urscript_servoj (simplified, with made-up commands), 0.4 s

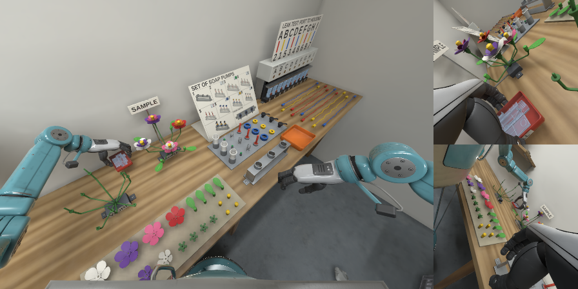R joints 8 72 -11 133 91 -57 -37, 346 -237 163, 9 7 -99, 27 96 9, 40, tips 15 20 124, 21 74 125, 4 74 125. L joints 35 44 -9 67 74 -74 -59, 530 432 62, 2 2 -100, -69 72 0, 60, tips 15 -8 125, 21 -83 125, 4 -84 126. Torso joints 311. Base. Head 0 48. Camera 146 0 585, 67 0 -74, 0 -100 0
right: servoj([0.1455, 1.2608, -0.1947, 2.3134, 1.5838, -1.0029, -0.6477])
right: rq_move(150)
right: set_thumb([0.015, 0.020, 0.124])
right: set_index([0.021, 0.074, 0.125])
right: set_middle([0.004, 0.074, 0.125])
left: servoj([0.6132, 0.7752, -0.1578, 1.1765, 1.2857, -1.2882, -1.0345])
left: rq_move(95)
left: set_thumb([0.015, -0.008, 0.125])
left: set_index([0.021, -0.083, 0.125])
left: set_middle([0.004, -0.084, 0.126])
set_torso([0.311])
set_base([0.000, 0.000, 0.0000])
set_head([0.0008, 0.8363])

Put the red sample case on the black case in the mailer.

right: set_thumb([0.016, 0.020, 0.124])
right: set_middle([0.004, 0.075, 0.125])
left: servoj([0.6785, 0.8494, -0.1401, 1.3114, 1.3119, -1.4186, -0.8919])
left: rq_move(137)
left: set_thumb([0.018, -0.053, 0.113])
left: set_index([0.020, -0.053, 0.119])
left: set_middle([0.004, -0.068, 0.122])
set_head([-0.0002, 0.8335])
